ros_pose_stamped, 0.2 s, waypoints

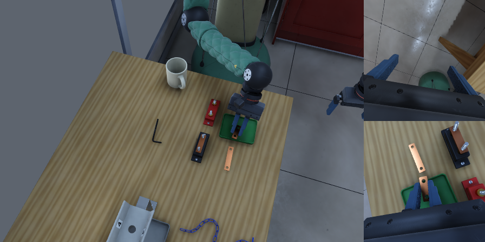R 922 -18 45, 52 -16 -84, -30 -95 -1, 17. L 812 356 64, 0 0 -100, 0 -100 0, 110. Camera 1459 -139 1019, -49 -7 -87, -13 99 0
right_pose: {position: {x: 0.9223, y: -0.0182, z: 0.0451}, orientation: {x: 0.947, y: -0.147, z: 0.283, w: 0.041}}
right_gripper: {position: 0.0167}
left_pose: {position: {x: 0.8123, y: 0.3564, z: 0.0643}, orientation: {x: 1.000, y: -0.001, z: -0.001, w: 0.001}}
left_gripper: {position: 0.1100}

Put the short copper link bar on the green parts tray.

right_pose: {position: {x: 0.9003, y: -0.0103, z: 0.0394}, orientation: {x: 0.948, y: -0.147, z: 0.281, w: 0.043}}
right_gripper: {position: 0.0000}
left_pose: {position: {x: 0.8127, y: 0.3563, z: 0.0639}, orientation: {x: 1.000, y: -0.001, z: -0.001, w: 0.000}}
